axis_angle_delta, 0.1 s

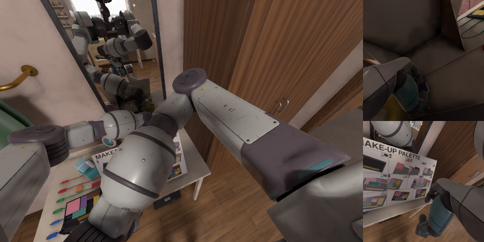R 282 92 217, 1 0 -100, 82 -57 1, 24, tips 24 27 133, 25 89 135, 9 54 92. L 641 77 6, 8 2 -100, 96 27 9, 13, tips 25 -34 133, 26 -81 136, 9 -54 93. Base. Camera 147 -18 759, 70 -16 -70, -22 -97 0

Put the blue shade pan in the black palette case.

right position: 0.0 0.0 0.0; gripper: 2.4; thumb: 0.0 0.0 0.0; index: 0.0 -0.1 0.0; middle: 0.0 0.0 0.0
left position: 0.0 0.0 0.0; gripper: 0.8; thumb: 0.0 -0.4 0.0; index: 0.1 0.5 0.0; middle: 0.0 0.0 0.0
base: 0.0 0.0 0.0
